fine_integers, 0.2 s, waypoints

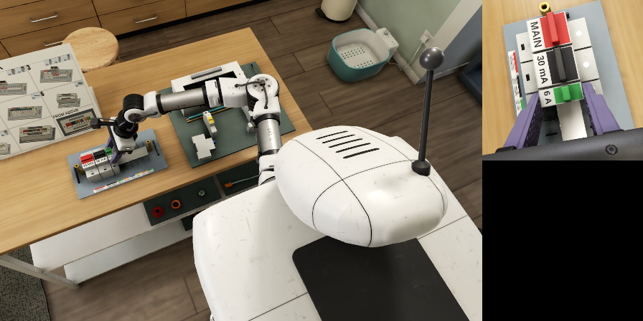R 693 329 70, -1 51 -86, 100 1 0, 44. Base. Camera 74 230 1118, 38 -24 -89, -40 -91 8
69330,32870,7034,-19063,-19310,-5228,4418,0,0,0

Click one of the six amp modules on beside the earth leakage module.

69337,32876,7141,-19139,-19360,-5060,6219,-10,-5,-3
